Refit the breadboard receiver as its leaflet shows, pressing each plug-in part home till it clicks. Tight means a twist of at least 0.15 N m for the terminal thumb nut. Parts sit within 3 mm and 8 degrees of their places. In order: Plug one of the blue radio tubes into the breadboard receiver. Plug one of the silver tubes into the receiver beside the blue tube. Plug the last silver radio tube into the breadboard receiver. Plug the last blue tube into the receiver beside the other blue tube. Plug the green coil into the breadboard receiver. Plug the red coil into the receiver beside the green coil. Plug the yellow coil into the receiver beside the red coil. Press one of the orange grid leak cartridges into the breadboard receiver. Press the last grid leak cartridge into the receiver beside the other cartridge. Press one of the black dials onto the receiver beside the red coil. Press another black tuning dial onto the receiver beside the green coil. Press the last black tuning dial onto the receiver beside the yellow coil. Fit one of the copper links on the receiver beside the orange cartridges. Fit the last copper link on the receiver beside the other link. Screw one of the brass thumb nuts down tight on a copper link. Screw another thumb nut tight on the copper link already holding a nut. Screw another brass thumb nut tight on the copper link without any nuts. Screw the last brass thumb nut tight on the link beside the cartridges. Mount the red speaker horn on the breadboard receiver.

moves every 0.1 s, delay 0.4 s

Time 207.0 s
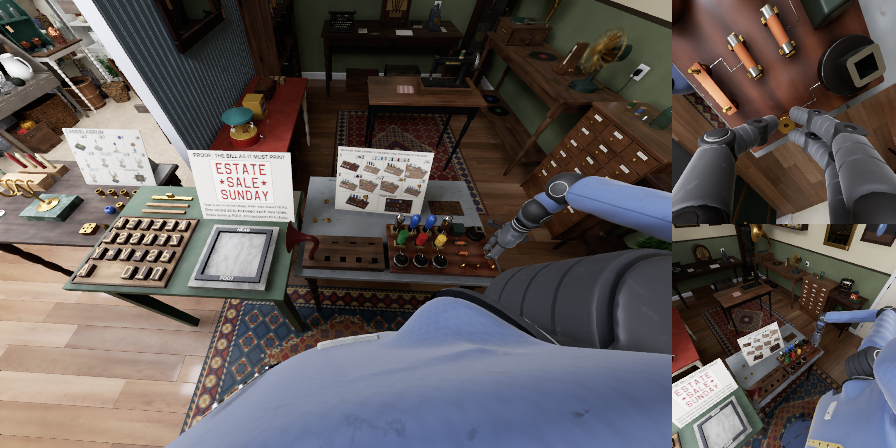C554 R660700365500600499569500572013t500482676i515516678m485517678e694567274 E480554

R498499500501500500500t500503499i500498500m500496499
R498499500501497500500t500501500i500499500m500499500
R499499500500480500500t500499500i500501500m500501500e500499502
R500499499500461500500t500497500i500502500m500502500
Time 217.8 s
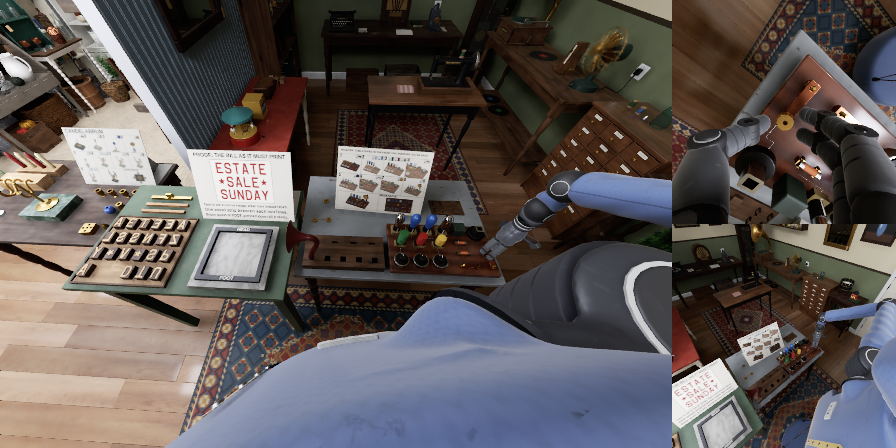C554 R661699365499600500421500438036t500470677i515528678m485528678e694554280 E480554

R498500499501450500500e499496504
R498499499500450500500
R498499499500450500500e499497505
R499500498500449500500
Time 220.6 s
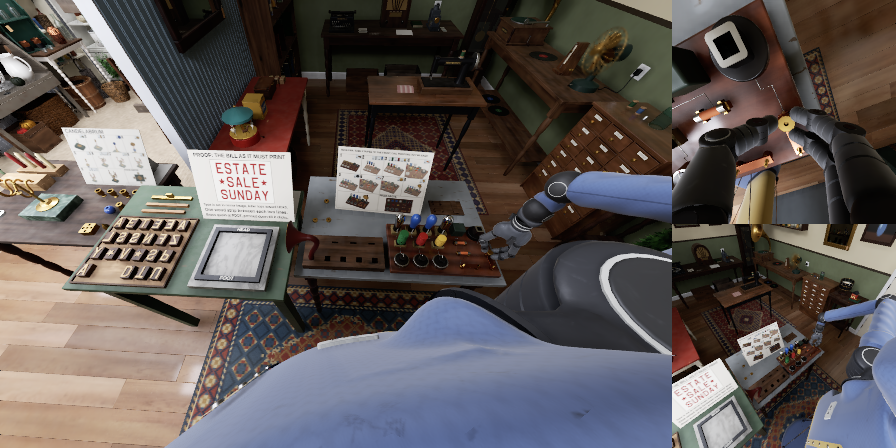C554 R660699365500600500583500444014t500481677i515517679m485517679e694549284 E480554

R500500499500550500500
R500500499500551500500
R500500499500550500500e500505498
R499500499500549500500
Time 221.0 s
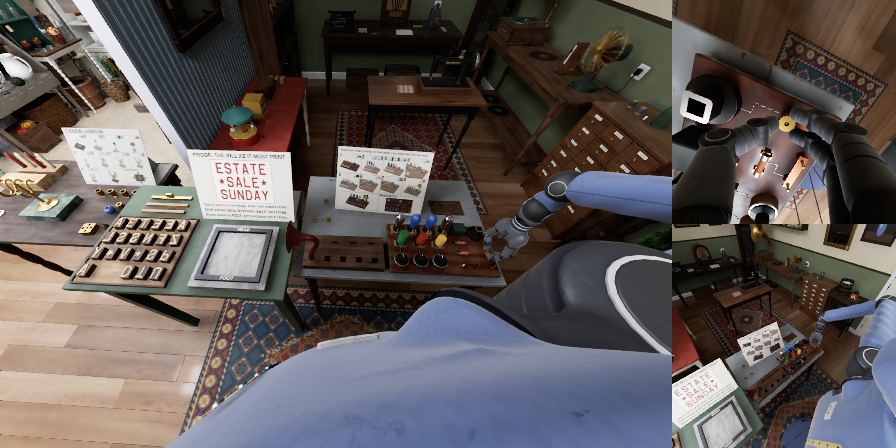C554 R660699366500600500523500403013t500482676i515517678m485517678e694550283 E480554

R499500498500550500500e500506497
R499500498500550500500
R499500498500550500500e500508496
R499500498500550500500
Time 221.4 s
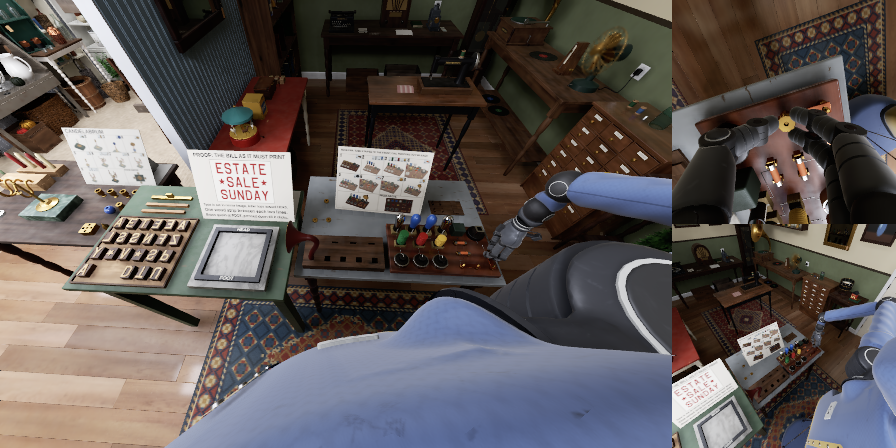C554 R661699366500600500452500412013t500482676i515517678m485517678e694552282 E480554

R499499498500550500500e500507496
R499500498500550500500
R498500498500550500500e500507496
R498499498500550500500
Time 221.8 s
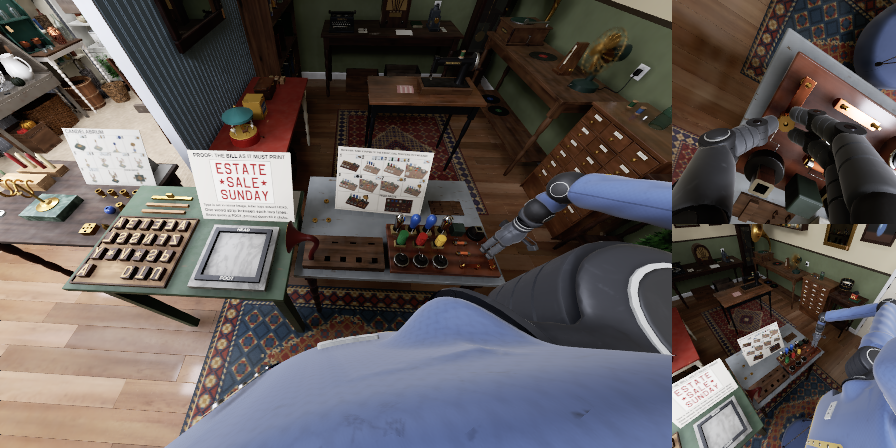C554 R661699365500600500405500468013t500481676i515516678m485516678e694555280 E480554

R498500498500550500500e500507496
R498500498500550500500e500508495
R498500498500550500500
R498500498500550500500e500507496
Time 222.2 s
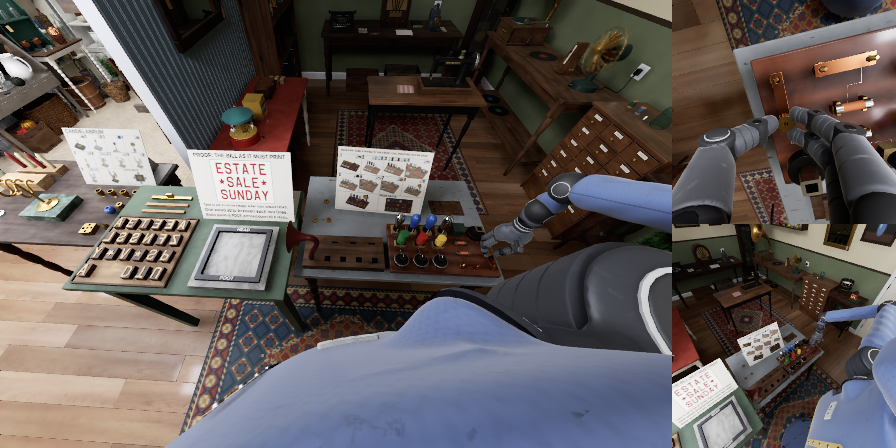C554 R661699365500600500408500540013t500481676i515516678m485516678e694557277 E480554

R498500498500550500500e499510497
R497500498500550500500
R497500499500550500500e499509498
R498500499500550500500
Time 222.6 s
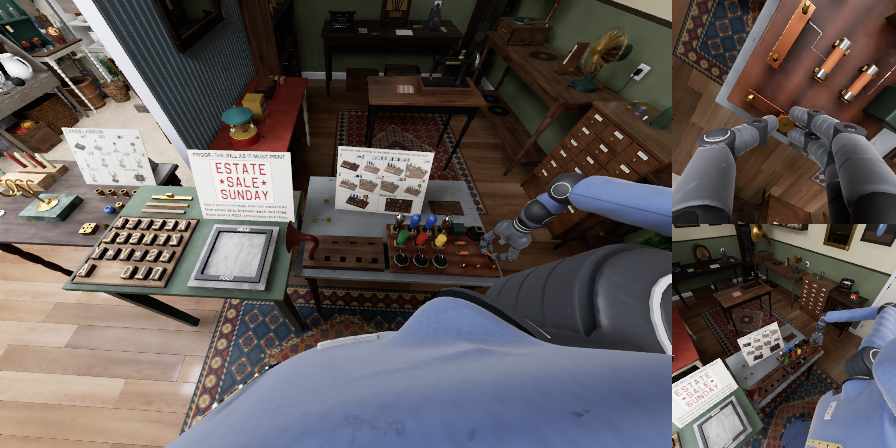C554 R661699364500600501459500591013t500481676i515516678m485516678e694560275 E480554

R498500499500550500500e499511497
R498500499500550500500
R498500499500539500500e499509497
R499500498500520500500
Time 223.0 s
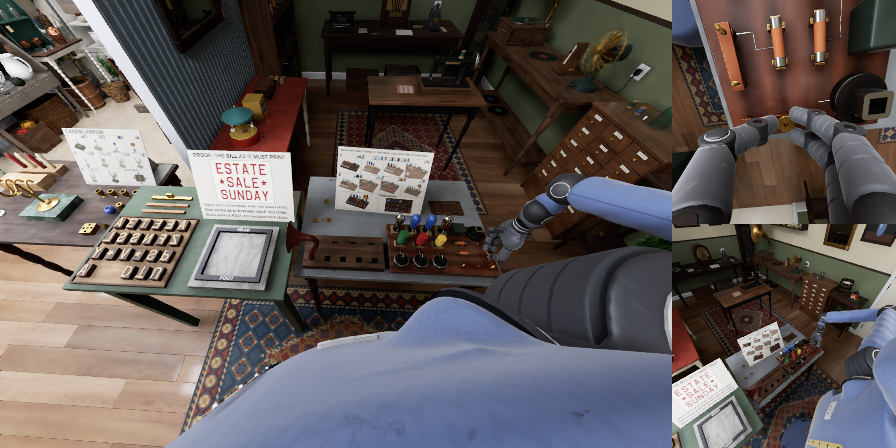C554 R661700364500600500531500595012t500482676i515516678m485517678e694564274 E480554

hold
hold
R499499499t500505499i500496499m500496499
R499498499500496500500t500502500i500499500m500499500
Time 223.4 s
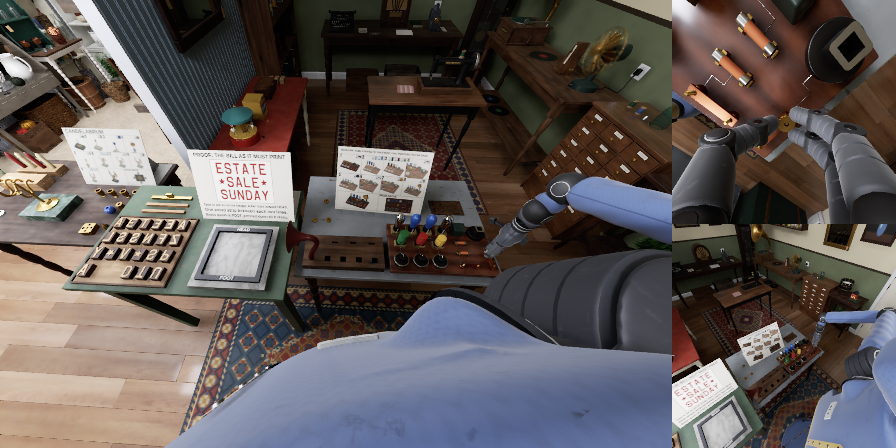C554 R660700364500600500581500559012t500482676i515517678m485517678e694568272 E480554

R499499498500480500500t500499500i500501500m500501500
R500499498500462500500t500498500i500502500m500502500e501492503
R501499499500453500500t500496499i500502499m500503499e501492503
R501500499500451500500i500502499m500503499e501492503
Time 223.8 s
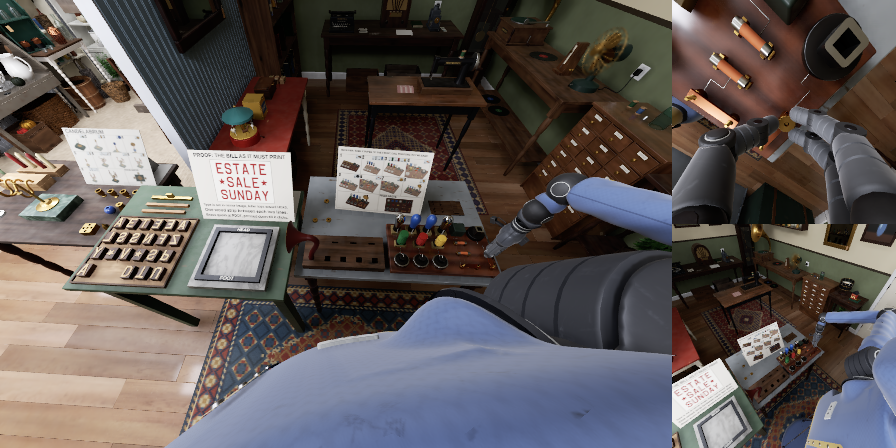C554 R660699364500600500581500558013t500482676i515517678m485517678e694568272 E480554

R500500499500452500500t500497500m500503500e500493506
R500500499500452500500t500499500i500501500
R501500499500452500500i500501500e500492506
R501500499500452500500t500499500
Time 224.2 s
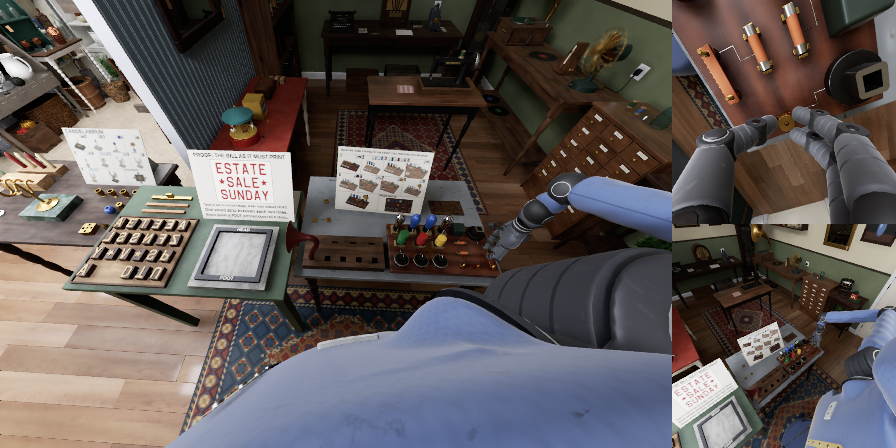C554 R661699364500600500539500592018t500479676i515520678m485520678e694565273 E480554

R501500500500451500500e500493506
R500500500500451500500i500501500
R500500500500452500500e500496504
R500499500500452500500
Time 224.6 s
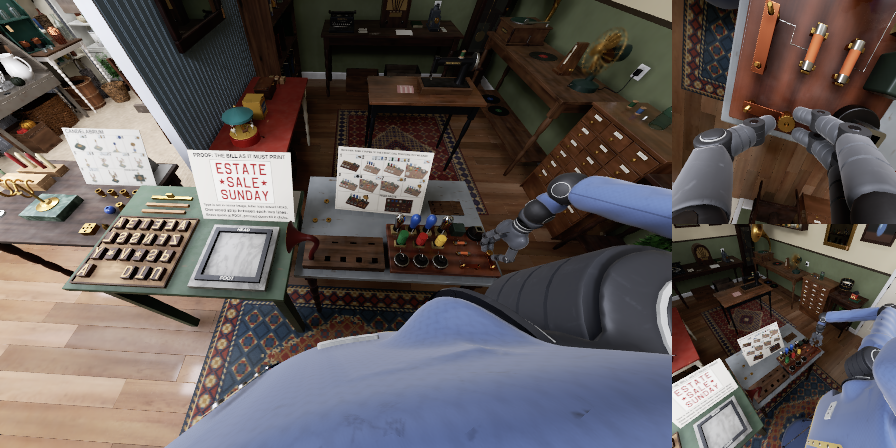C554 R661699364500600500470500595021t500478676i515521678m485522678e695562275 E480554

R500500500500452500500
R499500500500452500500e500494505
R499500501501452500500
R499500501500451500500e500494505
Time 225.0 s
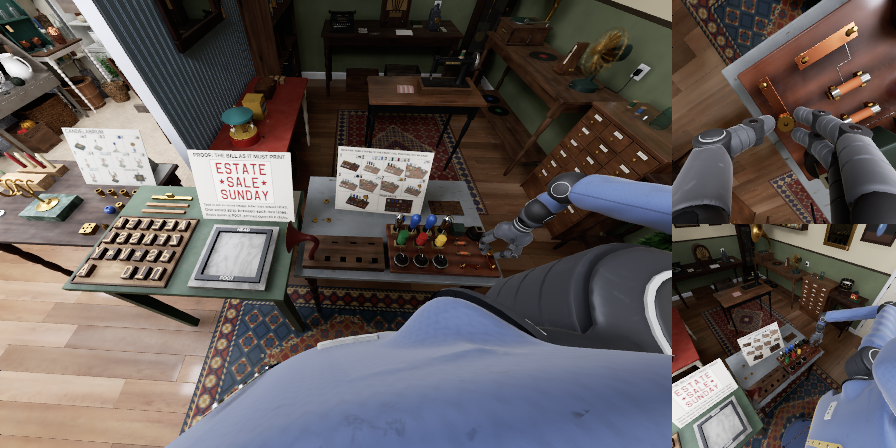C554 R662699365500600500415500552023t500477676i515522678m485522678e695558277 E480554

R499500500500450500500
R499499501500450500500e500495504
R499500499500450500500
R498500500500450500500e500496503
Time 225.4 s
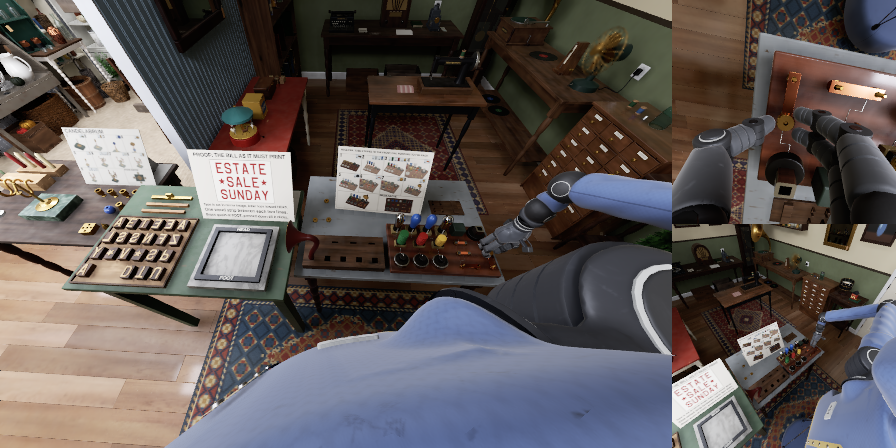C554 R662699365500600500401500483023t500477676i515522678m485522678e695556278 E480554

R498500499500450500500
R498500500500450500500
R498500499500450500500e499497505
R498499499500450501500
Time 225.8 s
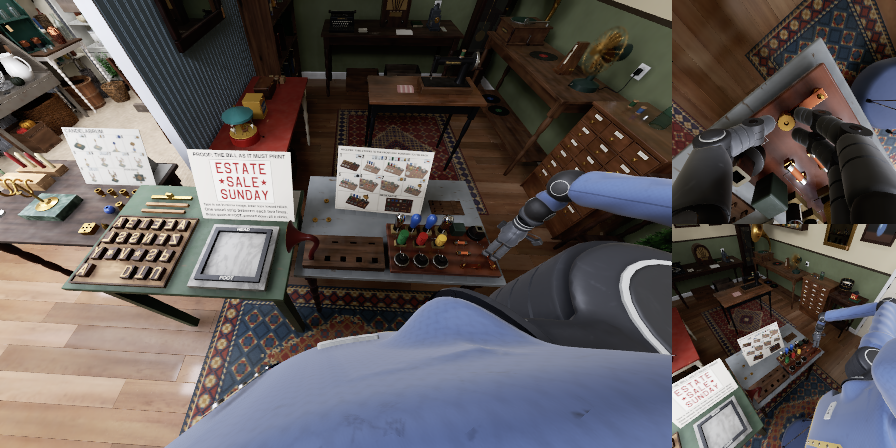C554 R661699366500600500438500421023t500477676i515522678m485522678e694553281 E480554

R499500498500451501500
R499500498501452500500e499497502
R498500498501452500500
R499499498500452500500e500497501
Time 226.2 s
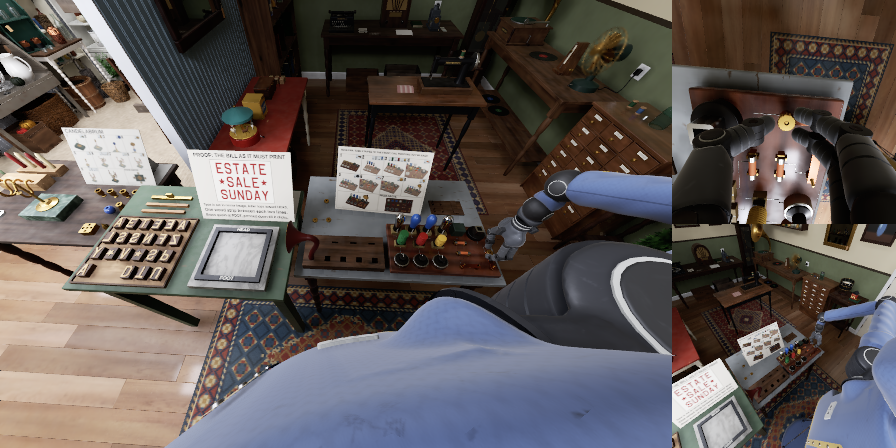C554 R661699366500600499508499400023t500477676i515522678m485522678e694551283 E480554

R499500497500452500500
R499500498500452500500e500497501
R499500497500452500500
R499500498500456500500
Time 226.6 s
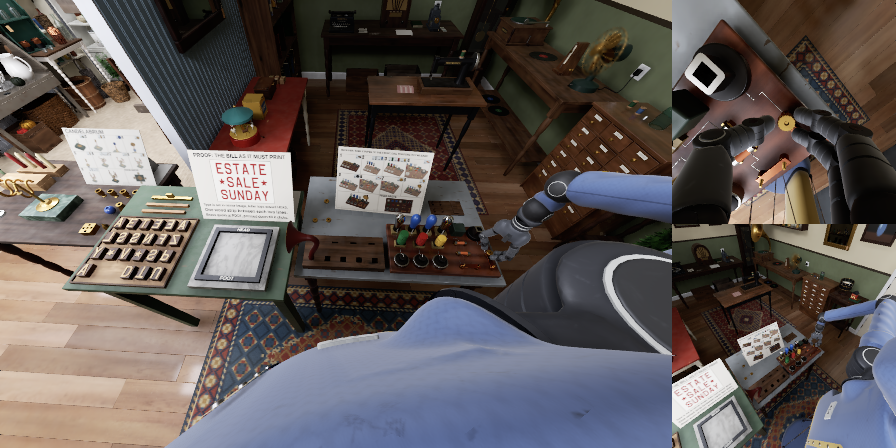C554 R660699365500600500571500430023t500477676i515522678m485522678e694550284 E480554

R500500498500473500500
hold
hold
Rm500499500
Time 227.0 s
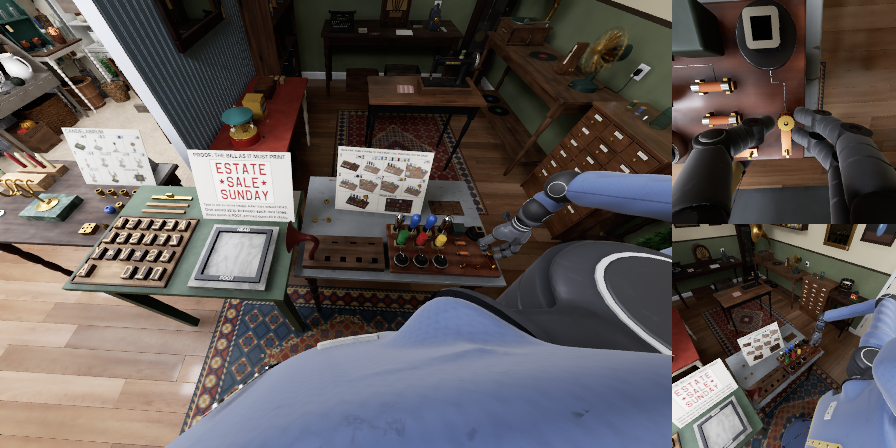C554 R660699365500600499600500493023t500477676i515522678m485522678e694548284 E480554

R499501498500502500500t500504500i500496500m500495500
R499501499500506500500e501503498
R499501500500521500500i500496500m500495500
R500500500500538500500t500504500i500495500m500494500
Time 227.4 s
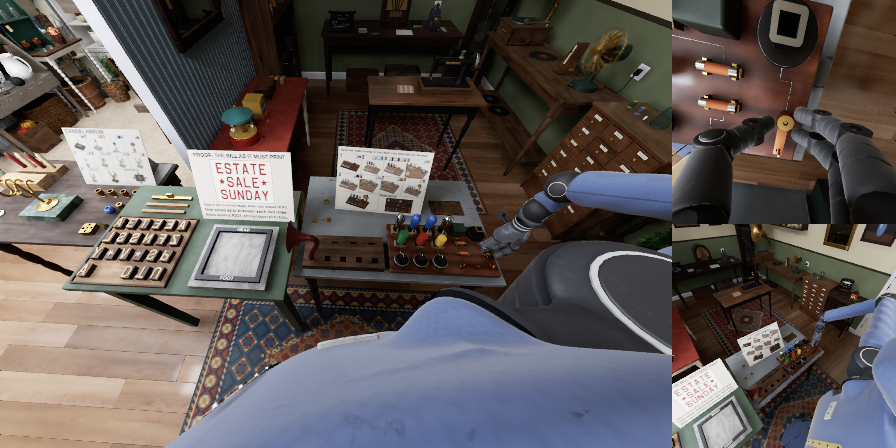C554 R660699365500600500600500508023t500477676i515522678m485522678e694547285 E480554

R500500501501547500500t500499500m500498499
R499500501501549500500t500501500i500500499m500498499
R499500500500549500500t500504498i500499499m500496498
R500500500500549500500t500507497i500497498m500494497
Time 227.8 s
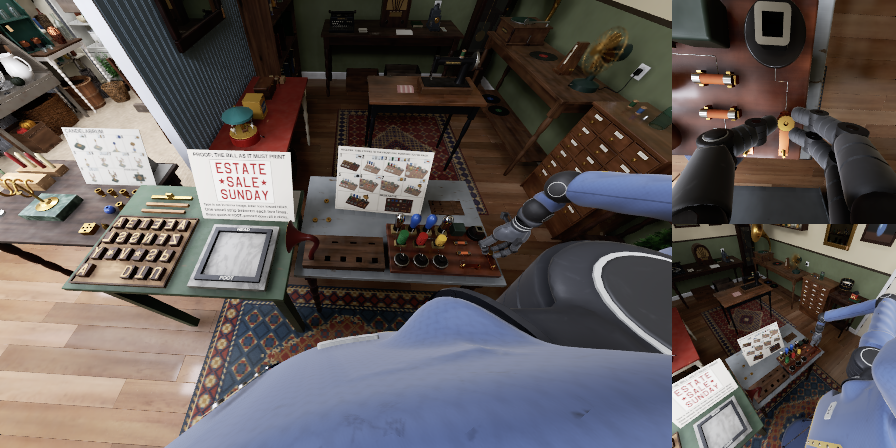C554 R660699365500600499599500487016t500480676i515518678m485518679e694548285 E480554

R500500500500549499500t500506498m500493498
R500500500500549499500i500496499
R500499500500549500500
R500499499500549500500m500493498
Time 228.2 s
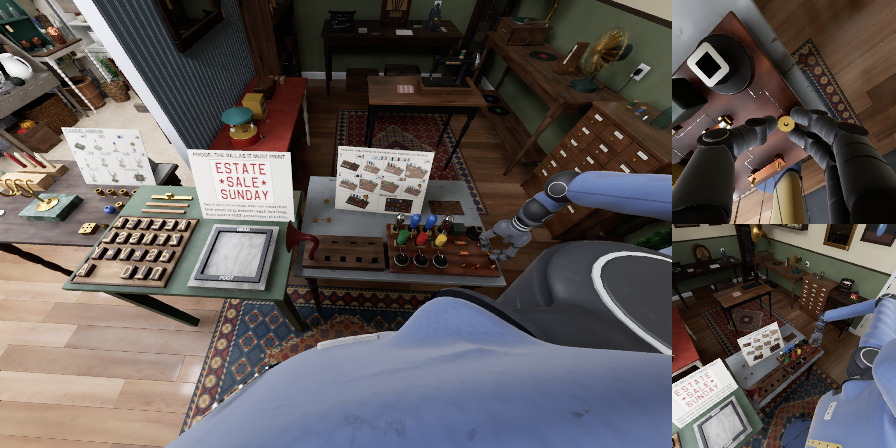C554 R660699366500600500566500425015t500481676i515518678m485517678e694548285 E480554

R500500499500549500500
R500500499500549500500
R500500498500549500500
R500500498500549500500
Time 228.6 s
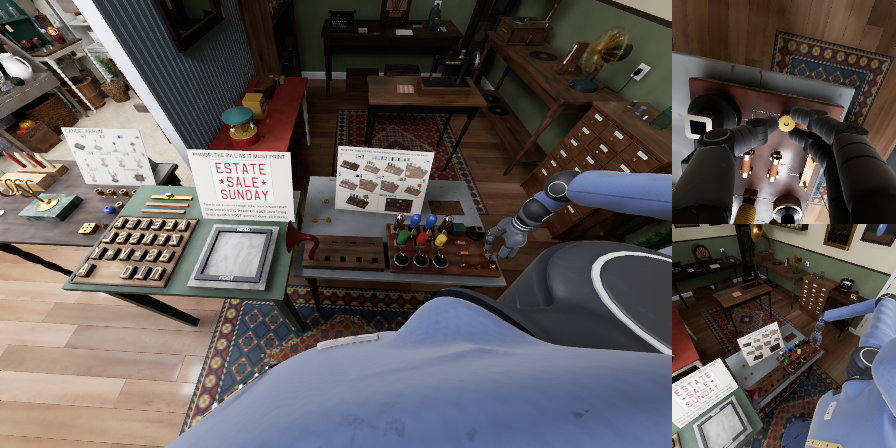C554 R661699366500600500499500400013t500482676i515517678m485517679e694548285 E480554

R500500498500549500500
R500500498500546500500
R499500498500543500500
R499500498500531500500
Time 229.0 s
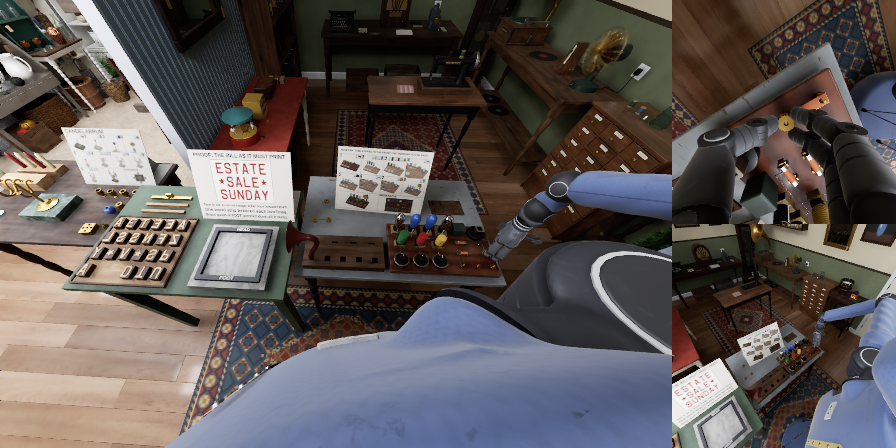C554 R661699365500600500433500426013t500481676i515517678m485516678e694547285 E480554

R499500499500514500500
hold
hold
R499502499500504500500t500508497i500496498m500493497
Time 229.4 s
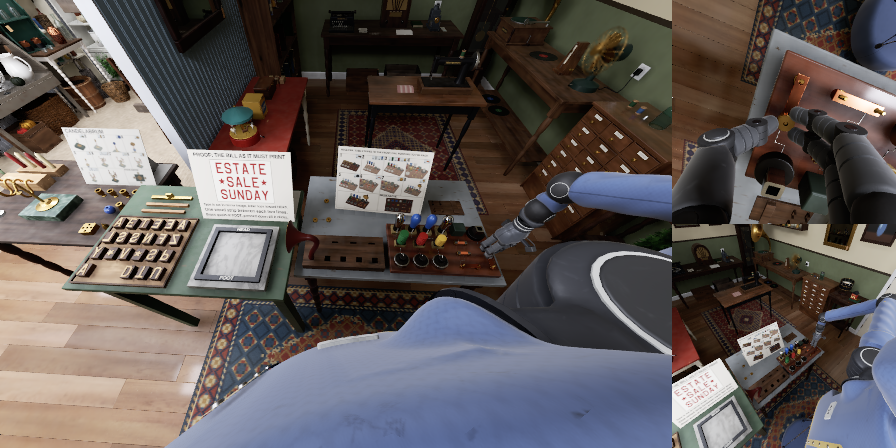C554 R661699365500600500402500481013t500481676i515517678m485516678e694547284 E480554

R499503499500508500500t500514494i500491496m500488495
R499503499500512500500t500520491i500487495m500484493
R499502498500516500500
R499502498500519500500
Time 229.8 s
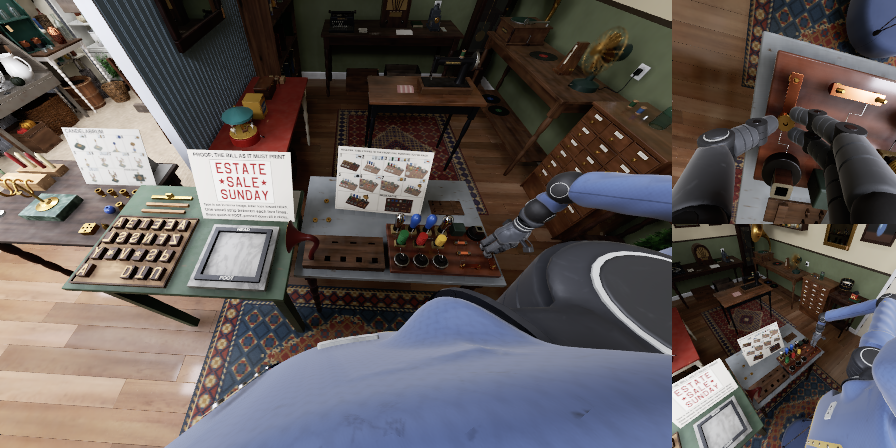C554 R661699365500600500401500488013t500481676i515516678m485516678e694547284 E480554

R499502498500519500500
R499502498500519500500
R499502498500520500500e501503499
R499502498500520500500
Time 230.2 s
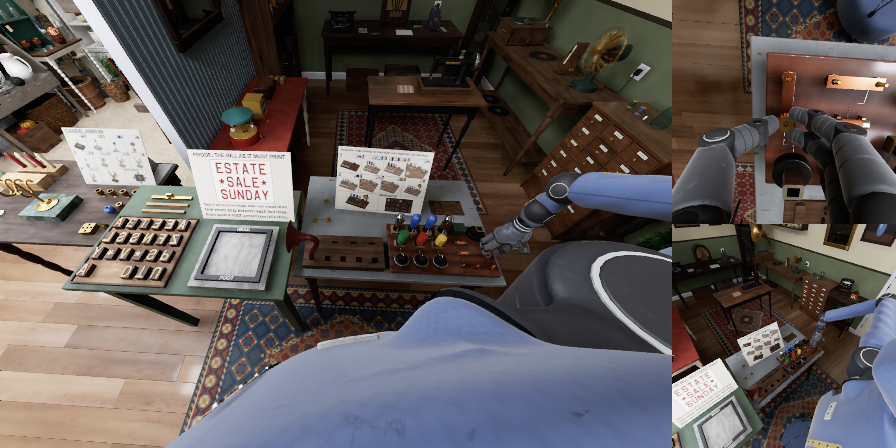C554 R661700365500600500400500508011t500482675i515515677m485515677e694547285 E480554

R499502498500519500500
R499502498500519500500
R499502498500519500500
R499502498500519500500
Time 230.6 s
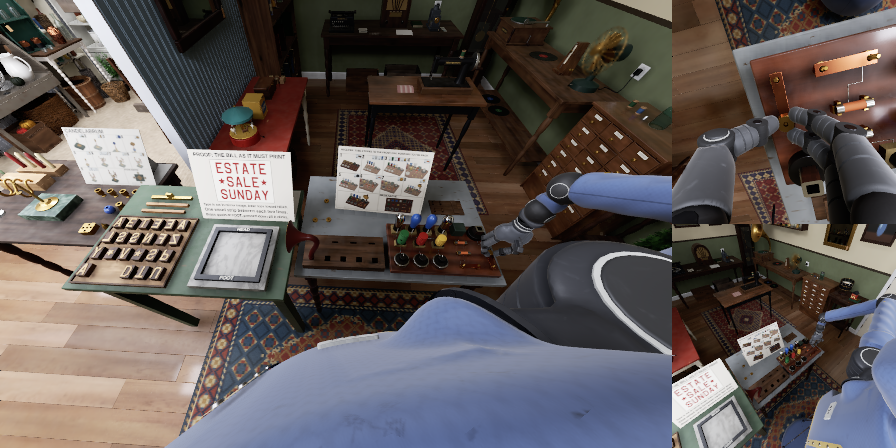C554 R662699365500600500407500535011t500482675i515515677m485515677e694547284 E480554

R499502498500519500500
R499502498500515500500
R499502499500510500500
R499502499500508500500
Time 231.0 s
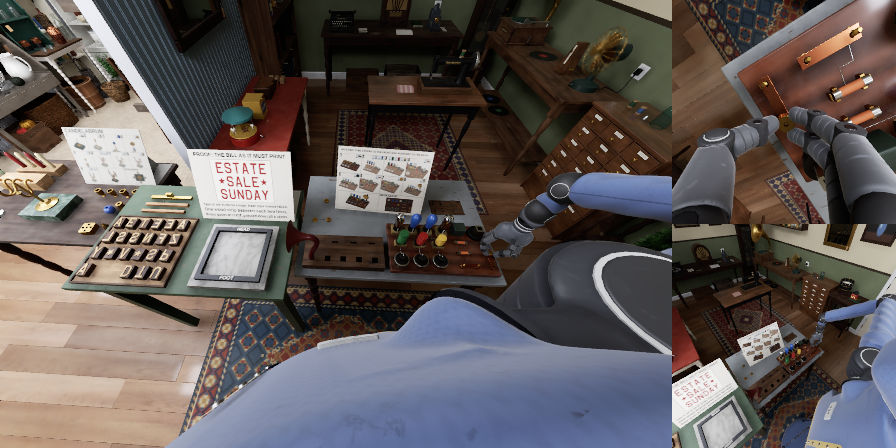C554 R661699365500600500419500559011t500482675i515515677m485516678e694548284 E480554

R499500499500499500500
hold
hold
hold
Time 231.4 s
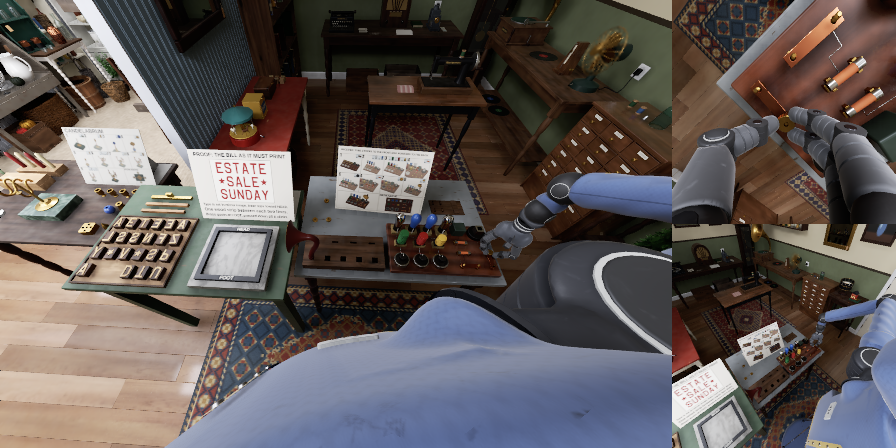C554 R661699365500600500432500573011t500482675i515515677m485516678e694548284 E480554

hold
R499500499500497500500t500513495i500491497m500488496
R499499499500494500500t500504499i500497499m500496499
R499499499500493500500t500499500i500501500m500501500
R500497499501493500500t500498500i500502500m500502500
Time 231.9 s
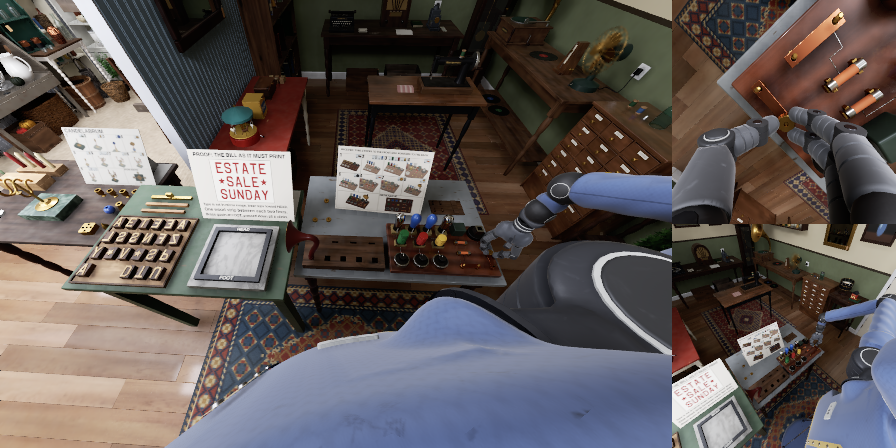C554 R661699364500600500430500571011t500482675i515515677m485516678e694547283 E480554

R500491499t500497500i500503500m500504500
R498484499500498500500t500496500i500505500m500505500
R490482501500497500500t500487500i500514500m500514500
R480483504500495500500t500482501i500519501m500519500e500503502
